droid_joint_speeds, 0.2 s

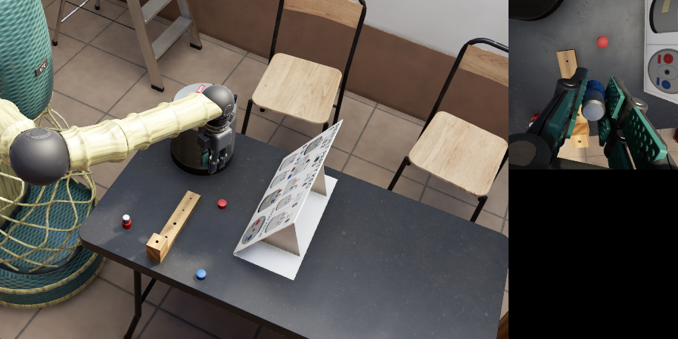R joints 108 31 68 101 103 75 4, 746 -54 234, 0 0 -100, 88 -48 0, 22. Torso joints 644. Camera 1081 -1120 1535, -13 64 -76, 94 31 10

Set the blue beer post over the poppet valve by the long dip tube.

[0.10, -0.20, 0.15, 0.17, 0.11, 0.09, -0.33, 1.00, 0.000]
